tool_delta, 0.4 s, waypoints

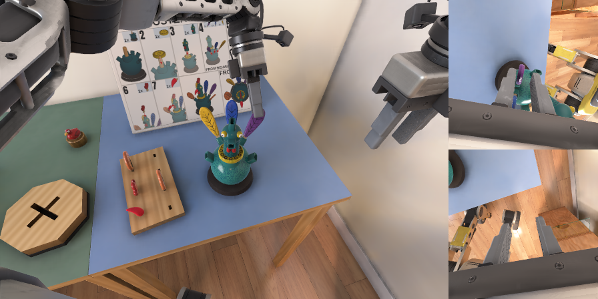R 242 237 223, 0 100 0, 98 0 20, 37. L 72 319 380, 20 85 -50, 1 -51 -86, 22. Base. Head 13 50. Camera 467, 0 77 64, 100 0 0

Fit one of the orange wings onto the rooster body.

R512423520500500500500 L466500446506497513500 B499500500
